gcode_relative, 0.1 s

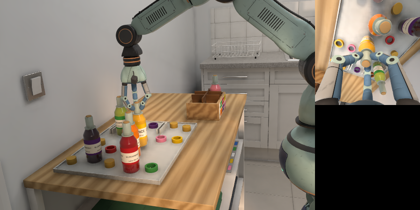R 584 46 170, 0 0 -100, 100 -6 0, 19, tips 0 -20 146, 13 7 146, -15 9 146. Base. Camera 127 1021 478, 34 -90 -28, -94 -34 -8

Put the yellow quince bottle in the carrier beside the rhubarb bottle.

G91 G1 X-2.7 Y-8.6 Z18.2 A0.0 B0.0 C-0.5 S4.3
M100 (thumb) 0.0 2.0 -1.5
M100 (index) -1.7 -1.5 -1.9
M100 (middle) 1.0 -1.3 -2.4
